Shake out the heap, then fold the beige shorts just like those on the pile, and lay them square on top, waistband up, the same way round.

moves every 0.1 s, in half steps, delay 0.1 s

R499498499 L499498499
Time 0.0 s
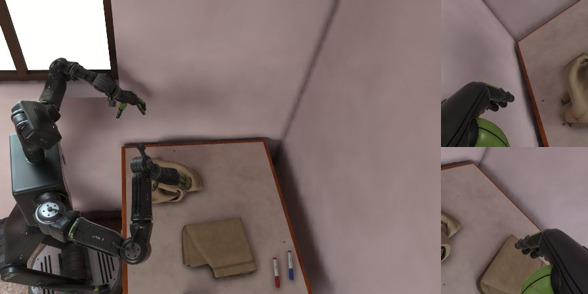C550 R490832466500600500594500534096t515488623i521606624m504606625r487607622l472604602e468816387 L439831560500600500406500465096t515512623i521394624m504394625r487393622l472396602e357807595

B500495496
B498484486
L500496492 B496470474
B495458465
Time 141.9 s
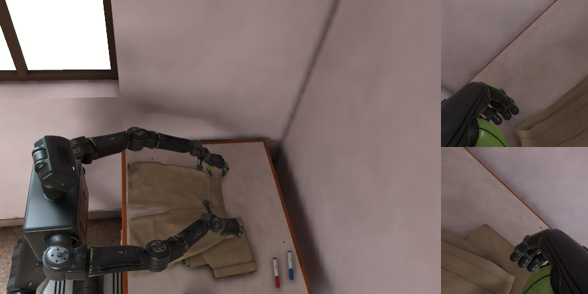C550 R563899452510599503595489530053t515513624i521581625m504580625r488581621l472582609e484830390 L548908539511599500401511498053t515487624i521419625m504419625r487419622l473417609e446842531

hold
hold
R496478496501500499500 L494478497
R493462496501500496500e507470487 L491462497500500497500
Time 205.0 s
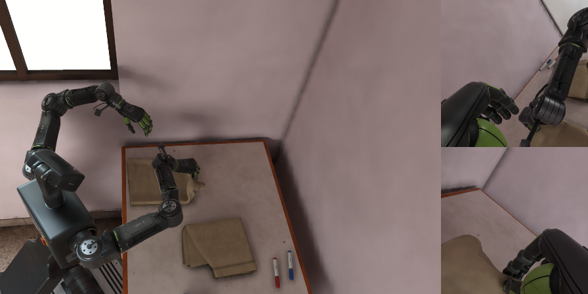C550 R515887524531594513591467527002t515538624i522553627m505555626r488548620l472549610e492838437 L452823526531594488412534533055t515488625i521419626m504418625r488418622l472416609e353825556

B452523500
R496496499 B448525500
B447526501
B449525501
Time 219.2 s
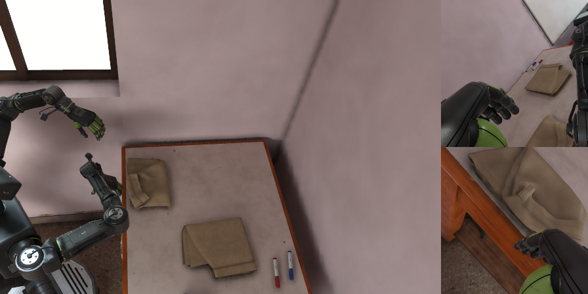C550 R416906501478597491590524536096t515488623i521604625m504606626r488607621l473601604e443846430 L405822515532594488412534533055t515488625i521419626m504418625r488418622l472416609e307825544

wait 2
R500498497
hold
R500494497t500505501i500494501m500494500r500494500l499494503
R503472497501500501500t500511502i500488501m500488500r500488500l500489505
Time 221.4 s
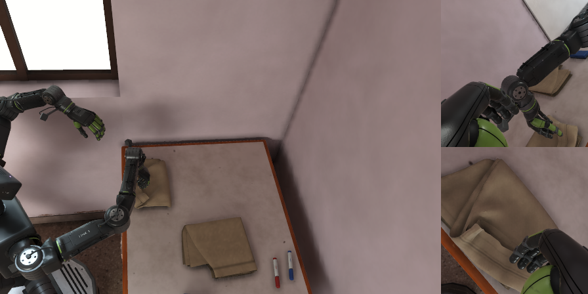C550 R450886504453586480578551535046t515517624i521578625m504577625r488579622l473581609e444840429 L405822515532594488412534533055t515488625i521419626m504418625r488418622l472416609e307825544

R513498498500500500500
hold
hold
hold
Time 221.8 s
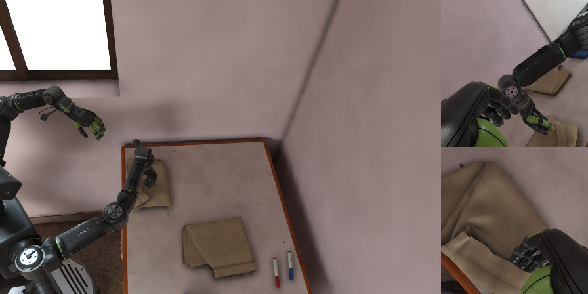C550 R455886505451585479577553535046t515517624i521578625m504577625r488579622l473581609e442840431 L405822515532594488412534533055t515488625i521419626m504418625r488418622l472416609e307825544

hold
R508498491499500501500t500488500i500512500m500512500r500511500l500511499
R519498485t500476500i500523500m500523500r500522501l499520495
R524500484499500501500i500519500m500522500r500521500
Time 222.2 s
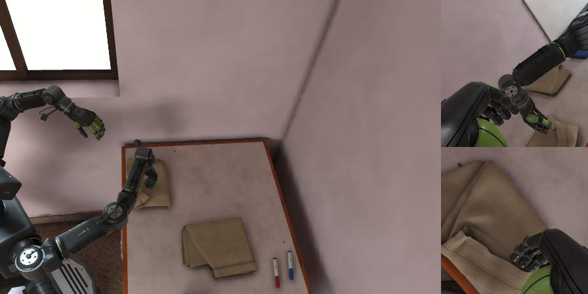C550 R457886504451584478577554535059t515511625i521584626m504584625r488585622l472588609e442840431 L405822515532594488412534533055t515488625i521419626m504418625r488418622l472416609e307825544

R524502484499500504500
R522504483499500504500i500504500r500504499
R521504484497500503500t500499500
R519506483497500503500l500501500
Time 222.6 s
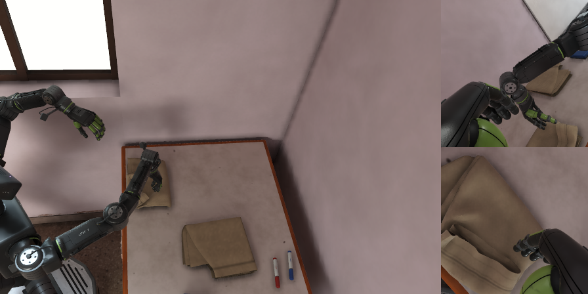C550 R462887501449583477575556534094t515492624i521601626m504602625r488602622l472601604e442840431 L405822515532594488412534533055t515488625i521419626m504418625r488418622l472416609e307825544

R515506484499500504500
R514508486499500504500
R510512487497500503500
R505516489497500503500
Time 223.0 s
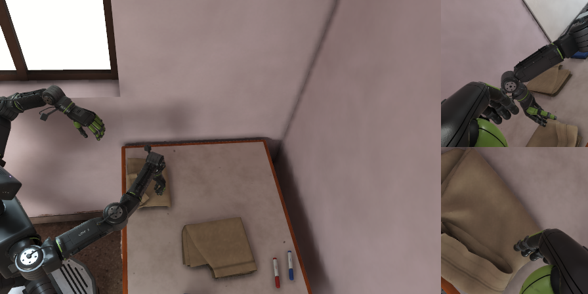C550 R465889498446581476574559533095t515492624i521602626m504602625r488602622l472600605e442841431 L405822515532594488412534533055t515488625i521419626m504418625r488418622l472416609e307825544

R504518490
R503520491500500503500
R503520491500500503500
R501512496
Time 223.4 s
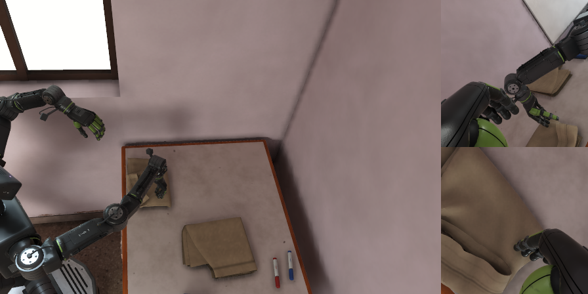C550 R466894497444579475572561532095t515492624i521602626m504602625r488602622l472600605e442844432 L405822515532594488412534533055t515488625i521419626m504418625r488418622l472416609e307825544

hold
hold
R498498496500500500500
hold
R496500493
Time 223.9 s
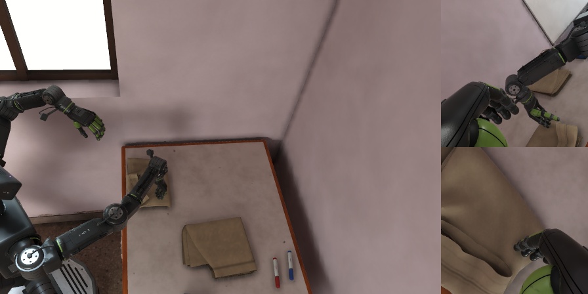C550 R467895497444579475572561532095t515492624i521602626m504602625r488602622l472600605e441845432 L405822515532594488412534533055t515488625i521419626m504418625r488418622l472416609e307825544

R493502490
R491502489e511498488
R491502489
R491502489
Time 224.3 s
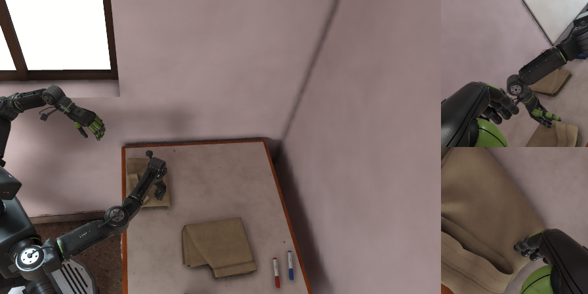C550 R465896495444579474572561532095t515492624i521602626m504602625r488602622l472600605e443845429 L405822515532594488412534533055t515488625i521419626m504418625r488418622l472416609e307825544

R491504489
R493502490
R496502493
R498504496
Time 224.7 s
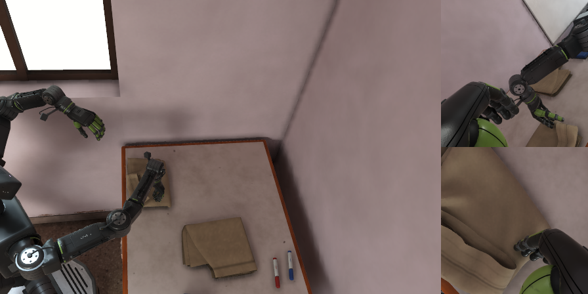C550 R464897494444579475572561532095t515492624i521602626m504602625r488602622l472600605e445845426 L405822515532594488412534533055t515488625i521419626m504418625r488418622l472416609e307825544

hold
R497502497
R497504497
R498504496
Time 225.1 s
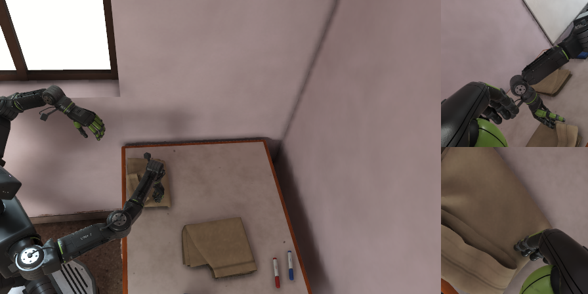C550 R464898494444579474572561532095t515492624i521602626m504602625r488602622l472600605e446846426 L405822515532594488412534533055t515488625i521419626m504418625r488418622l472416609e307825544

R500504497
R500504497
R497504497
R497504497
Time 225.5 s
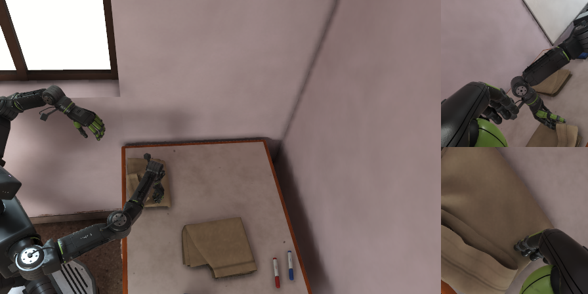C550 R464899494444579474572561532095t515492624i521602626m504602625r488602622l472600605e445847426 L405822515532594488412534533055t515488625i521419626m504418625r488418622l472416609e307825544

R498504496
R498504496
R498504496
R500502497
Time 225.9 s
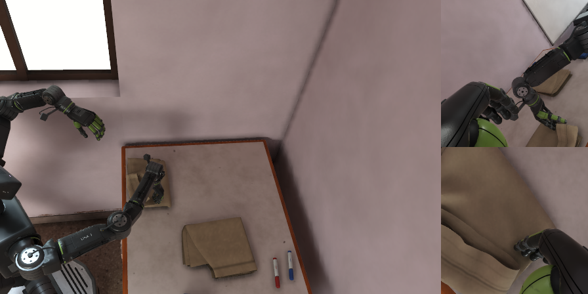C550 R463900494444579474572561532095t515492624i521602626m504602625r488602622l472600605e446848426 L405822515532594488412534533055t515488625i521419626m504418625r488418622l472416609e307825544

R500502497
R497504497
hold
hold
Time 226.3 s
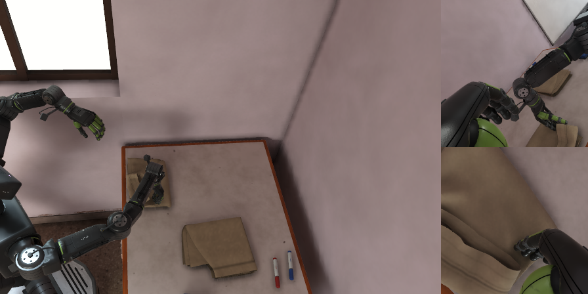C550 R463902494444579474572561532095t515492624i521602626m504602625r488602622l472600605e446848426 L405822515532594488412534533055t515488625i521419626m504418625r488418622l472416609e307825544

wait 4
R498496496
Rr500501500
hold
Ri499499499
hold
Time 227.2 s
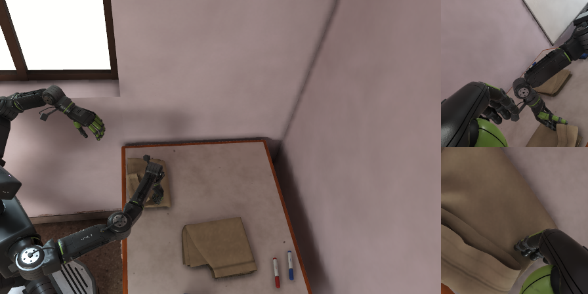C550 R463901494444579474572561532095t515492624i521602626m504602625r488603622l472600605e446848425 L405822515532594488412534533055t515488625i521419626m504418625r488418622l472416609e307825544

R493498496500500503500
R487498493i500501500
R484498490r500499500
R484496490
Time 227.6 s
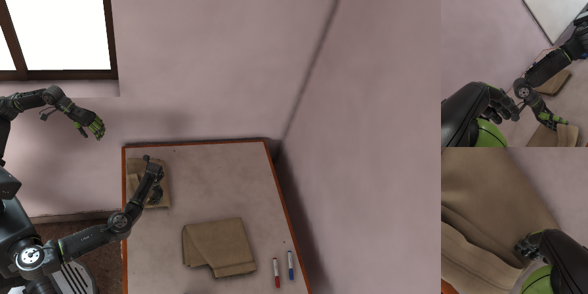C550 R462901493443578474571562532095t515492624i520601625m504602625r488603622l472600605e446848425 L405822515532594488412534533055t515488625i521419626m504418625r488418622l472416609e307825544

R486496492
R487498493
R486498495
R484496496
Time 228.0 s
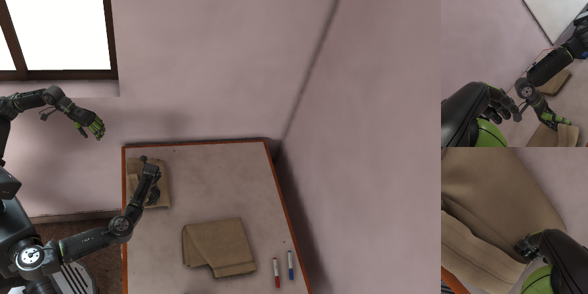C550 R459901492443578474571562532095t515492624i520602625m504602625r488602622l472600605e448849422 L405822515532594488412534533055t515488625i521419626m504418625r488418622l472416609e307825544

R483496498
R483498498i501500501e501496496
R483498498e501494499
R484496499
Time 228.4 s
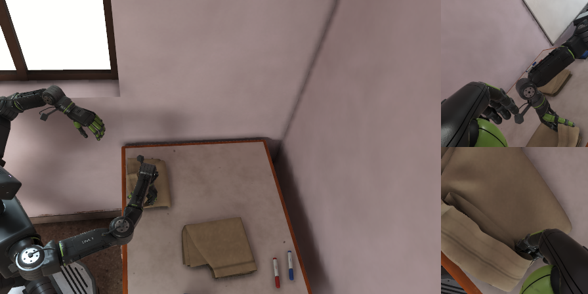C550 R455901492443578474571562532095t515492624i521602625m504602625r488602622l472600605e448849421 L405822515532594488412534533055t515488625i521419626m504418625r488418622l472416609e307825544

Ri500499500
R496498499
hold
hold
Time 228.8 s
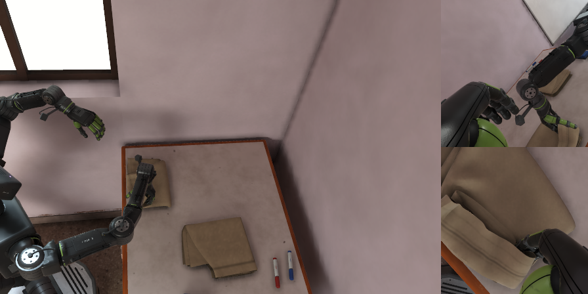C550 R453901492443578474571562532095t515492624i521601625m504602625r488602622l472600605e449848420 L405822515532594488412534533055t515488625i521419626m504418625r488418622l472416609e307825544

R497498497501500499500t500505500i500495500m500495500r500495500l500496502
R497500497i500494500
R499502499501500499500t500504500i500495500m500495500r500495500l500496502
R497500500503500497500t500504500i500495500m500495500r500495500l500496502
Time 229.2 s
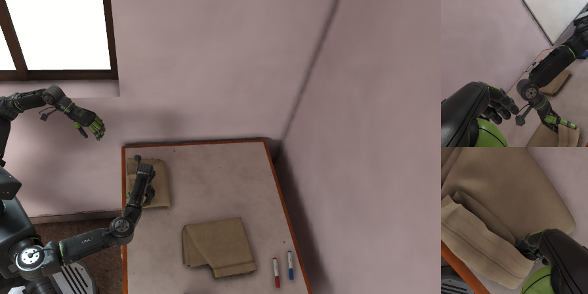C550 R453901492444579475572561533085t515497625i521596625m504597625r488598621l472596606e449848420 L405822515532594488412534533055t515488625i521419626m504418625r488418622l472416609e307825544

R496500499t500505500i500495500m500495500r500495500l500496502
R496500499500500497500i500495500m500495500r500495500l501496502
R497500497500498497500t500504500i500495500m500495500r500495500l501496501
R497498500503498497500t500504500i500494500m500495500r500495500l500495501
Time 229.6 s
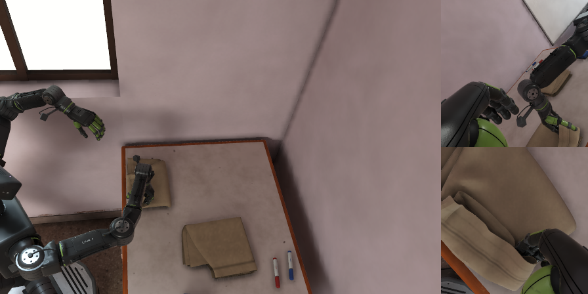C550 R452902493446580475573560533075t515502625i521591625m504592625r488592621l472591609e449849420 L405822515532594488412534533055t515488625i521419626m504418625r488418622l472416609e307825544

R499498499503500497500t500504500i500494500m500495500r500495500l500494501
R497500497t500504500i500494500m500495500r500495500l500494500
R499500499501500499500t500504500i500495500m500495500r500495500l500495500
R499498499503500497500t500504500i500495500m500495500r500495500l500496500
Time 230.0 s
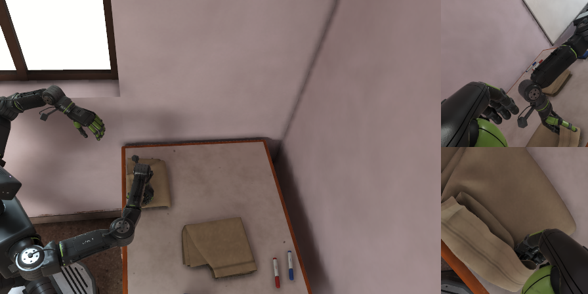C550 R452902493447581476574558534064t515506625i521584625m504585625r488585621l473583609e449849419 L405822515532594488412534533055t515488625i521419626m504418625r488418622l472416609e307825544

Rt500504500i500495500m500495500r500495500l500495500
R499498499500500497500t500504500i500495500m500495500r500495500
R499498499500500497500t500504500i500495500m500495500r500495500l500496500
R499496499503500497500t500504500i500495500m500495500r500495500l500496500
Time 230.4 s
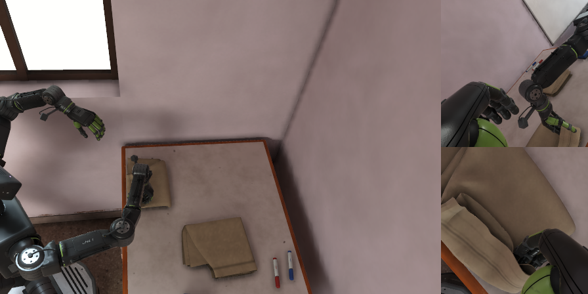C550 R452902493449583477575556535053t515511625i521578625m504579625r488579621l473578609e449848419 L405822515532594488412534533055t515488625i521419626m504418625r488418622l472416609e307825544

R499496499503500497500t500504500i500495500m500495500r500495500l500496500
Rt500505500i500495500m500495500r500495500l500496500
R499498499500500497500t500505500i500495500m500495500r500495500l500496500
Rt500505500i500495500m500495500r500495500l500495500
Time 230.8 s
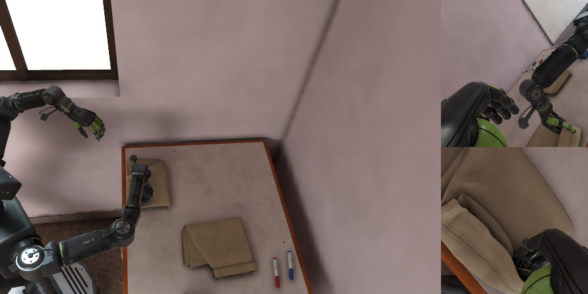C550 R452902493450584477576554535042t515516625i521572625m504573625r488573621l473573609e450848418 L405822515532594488412534533055t515488625i521419626m504418625r488418622l472416609e307825544

R499498499503500497500t500505500i500495500m500495500r500495500l500495500
Rt500505500i500495500m500495500r500495500l500495500
R500498497501500499500t500505500i500495500m500495500r500495500l500495500
R501498499500500497500t500505500i500495500m500495500r500495500l500495500
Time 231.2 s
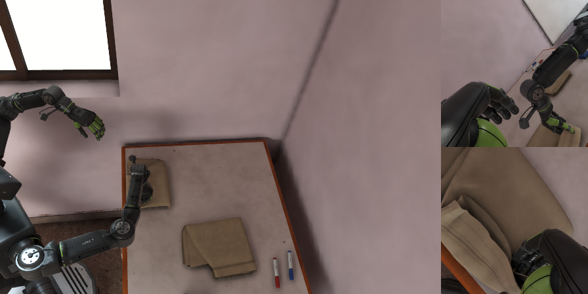C550 R452902494452585478577553536030t515522625i521566625m504567625r488567622l473567609e450848418 L405822515532594488412534533055t515488625i521419626m504418625r488418622l472416609e307825544

R501498499501500496500t500505500i500495500m500495500r500495500l500495500
R499496499t500506500i500495500m500495500r500495500l500495500
R500496497501500499500t500506500i500495500m500495500r500495500l500495500
R500496497501500499500t500506500i500495500m500495500r500495500l500495500
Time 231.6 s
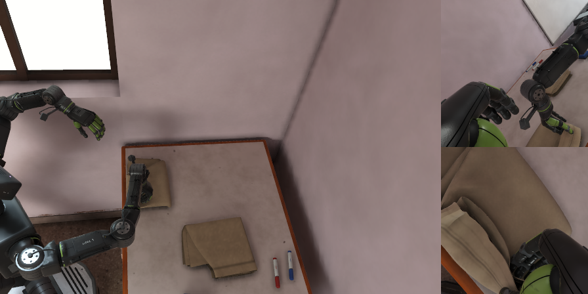C550 R452902494454586479578551536017t515528625i521560625m504561625r488560622l472561609e450848418 L405822515532594488412534533055t515488625i521419626m504418625r488418622l472416609e307825544

Rt500506500i500495500m500495500r500495500l500495500
Rt500506500i500494500m500495500r500495500l500494500
Rt500506500i500494500m500495500r500495500l500494500
Rt500506499i500493499m500494499r500495500l500494500
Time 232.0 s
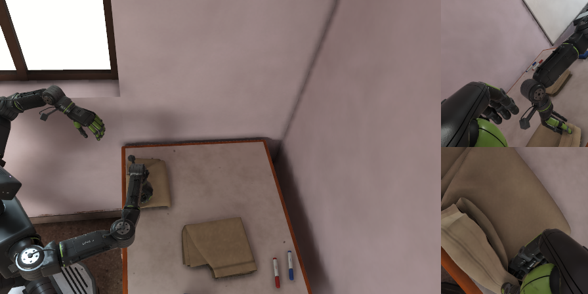C550 R452902494454587479579550536006t515534625i521554626m504555626r488554622l472554610e450848417 L405822515532594488412534533055t515488625i521419626m504418625r488418622l472416609e307825544

Rt500507499i500493498m500494499r500495500
Rm500494499r500495500
Rt500506499i500496499m500499499
Rt502521493i499488496m500495497
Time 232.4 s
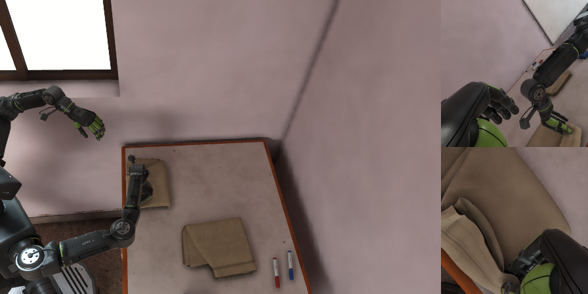C550 R452902494454587479579550536003t515534626i521552626m504551626r488548622l472549609e450848417 L405822515532594488412534533055t515488625i521419626m504418625r488418622l472416609e307825544

Rt504534485i498480492m501491495
Rt505543477i497475488m501487493
hold
hold
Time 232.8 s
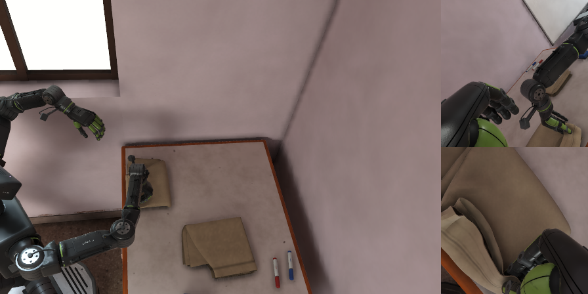C550 R452902494454586479579550536000t514536625i521551626m502551625r488547622l472549609e450848417 L405822515532594488412534533055t515488625i521419626m504418625r488418622l472416609e307825544

hold
R497490497505498491500i497476488
R494482497510496484500t506543477i497475487m503489494
R493478496510494481500
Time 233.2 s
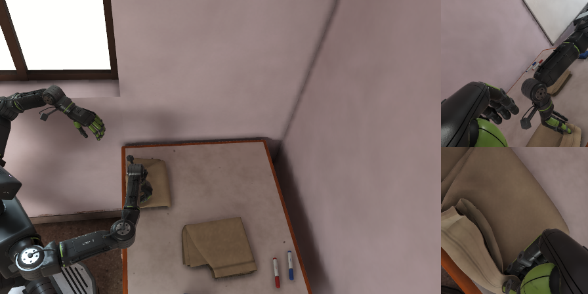C550 R452901494458589481580546538000t515537625i522551626m502550625r488547622l472549609e451847417 L405822515532594488412534533055t515488625i521419626m504418625r488418622l472416609e307825544

R494478494508494483500i496475487
R493480496510494481500
R491482495511494480500
R489484495511494480500e505486486
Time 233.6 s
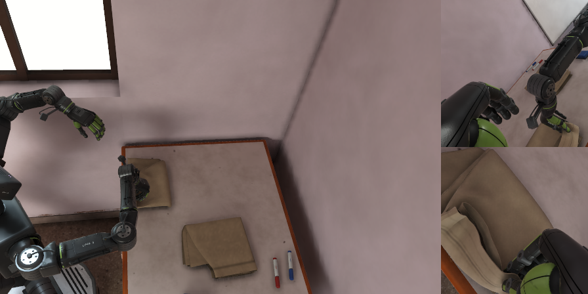C550 R451897494473595486584531545000t516538625i522552626m502549625r488547622l472549609e452845413 L405822515532594488412534533055t515488625i521419626m504418625r488418622l472416609e307825544

R487486493511496480500e505486486
R486488492512496479500e505492486
R483488492514496477500m503489495e505494486
R480490489514498477500e503492491
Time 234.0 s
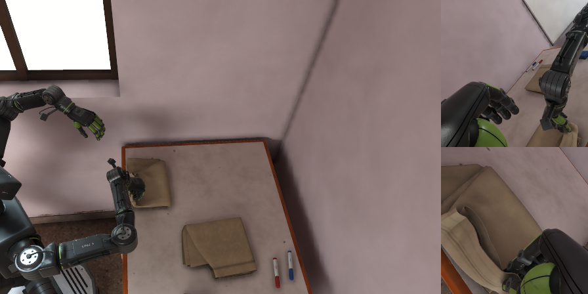C550 R449895493489599494586513550000t516539625i522553626m502549625r488547622l472549609e454842409 L405822515532594488412534533055t515488625i521419626m504418625r488418622l472416609e307825544

R479492488514498477500
R479494488515498476500m503489494
R480494489515500476500
R480502489515502476500
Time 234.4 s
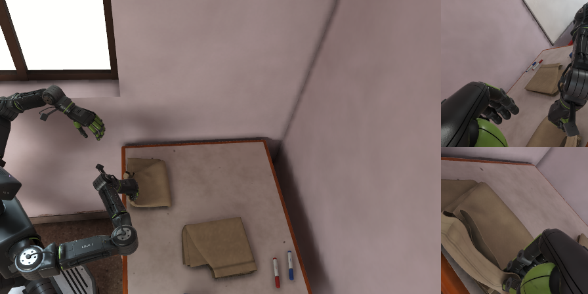C550 R445894491508600505585491551000t516539625i523553626m505550626r488547622l472549609e454841407 L405822515532594488412534533055t515488625i521419626m504418625r488418622l472416609e307825544

R480506489515504476500
R481512490515504476500
R481514490515504476500e492510526
R483514489514506477500e489512529 Le503500500
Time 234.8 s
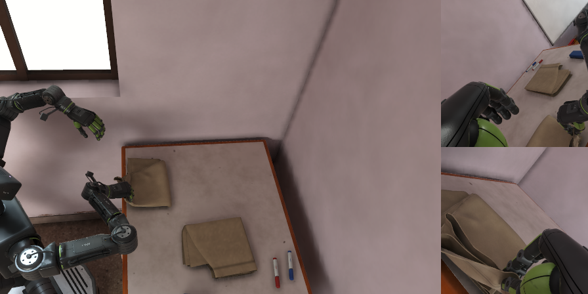C550 R442896490527595515583469547000t518539625i523553627m508550626r488547622l472549609e454844410 L405822515532594488412534533055t515488625i521419626m504418625r488418622l472416609e307825544

R484514490512506479500
R486514492511506477500
R487514493509508479500
R489514495510510481500
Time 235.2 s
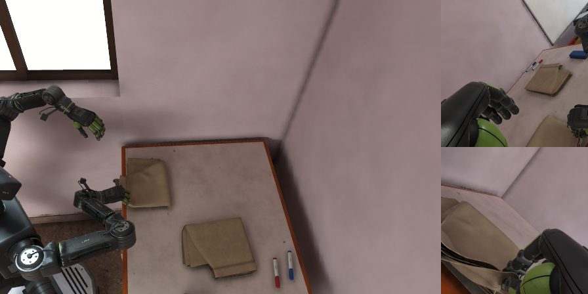C550 R439899489544587522578451539000t518539625i523553627m508550626r488547622l472549609e451847416 L405822515532594488412534533055t515488625i521419626m504418625r488418622l472416609e307825544

R490514493510510481500
R489516495508510483500e477514539
R489518495507510484500e463470562
R490518496505510483500e445434583
